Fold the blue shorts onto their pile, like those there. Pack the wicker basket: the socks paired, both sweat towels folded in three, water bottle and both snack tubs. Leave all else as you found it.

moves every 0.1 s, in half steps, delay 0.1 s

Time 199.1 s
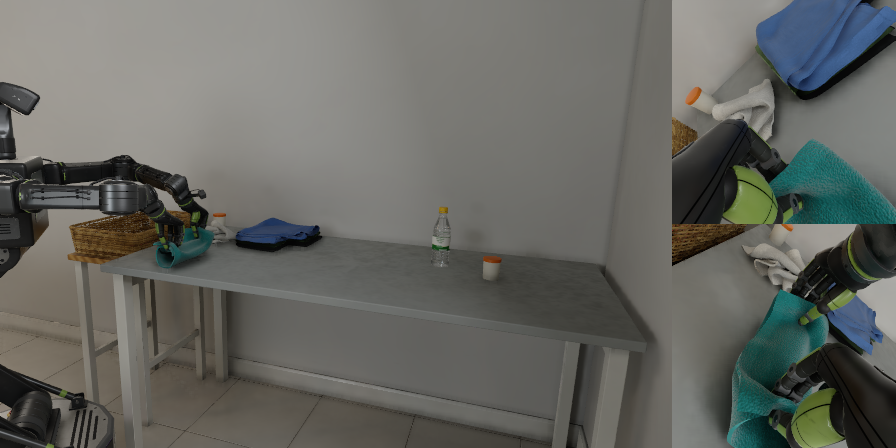C512 R355612660502600503537496593003t516537624i523556626m506554626r488549622l472550610e359553561 L371611702498600497458496409005t516472624i521452625m504452626r487452622l472451609e294552719

R497490499
hold
R497498499
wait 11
R496490499500502500500 L498490501500502500500
R492482501500506500500 L498482501500504500500
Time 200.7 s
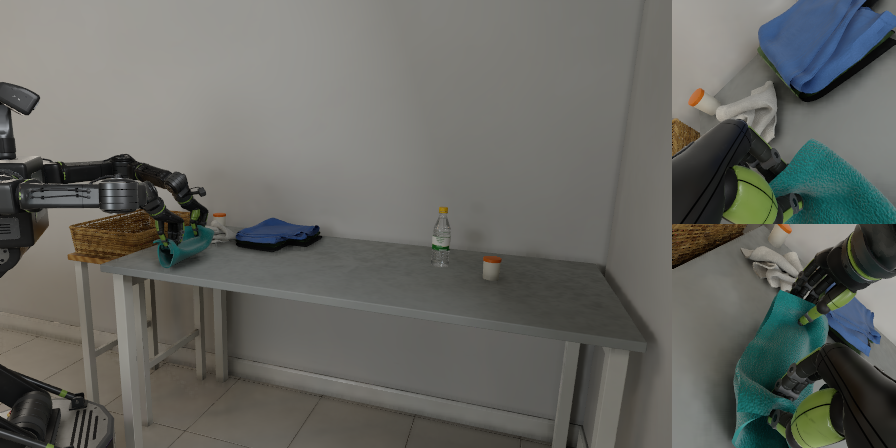C512 R355611660502600503537497593003t516537624i523556626m509554626r487548622l472549609e359552561 L371610702498600497458496409005t516472624i521452625m504452626r487452622l472451609e294552719

R487472504500508500500 L497470503500508500500e495480504
R484466508500510500500 L497464503500510500500
R480458511500514500500 L495458504500512500500
R477454514500516500500 L495456504500514500500
R474454517500516500500 L496454506500516500500
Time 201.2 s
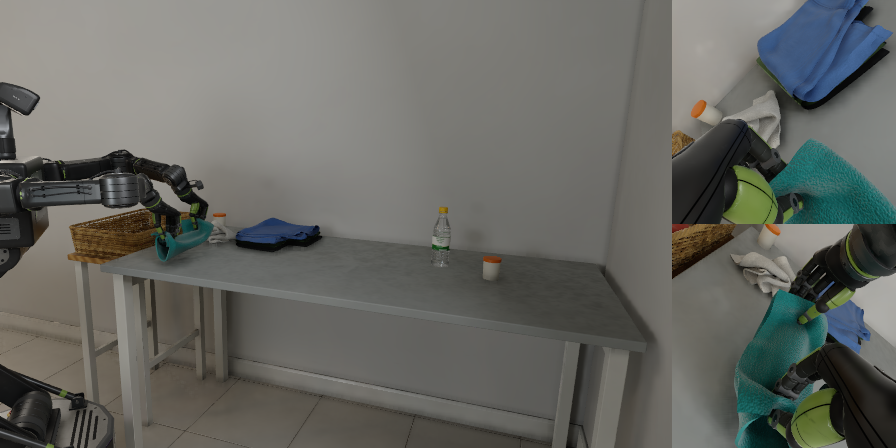C512 R351602662502600503546496589003t516537624i523556626m509554626r487548622l472549609e358547565 L371602703498600497450496413005t516471624i521452625m504452626r487452622l472451609e291546722

R474456517500516500500 L497456505500516500500
R475456519500516500500e491466537 L497456503502516499500
R475458519500516500500e489466537 L495458504501516497500
R473458520500518500500 L496460506499516498500
R471460520500518500500 L496460506500518500500
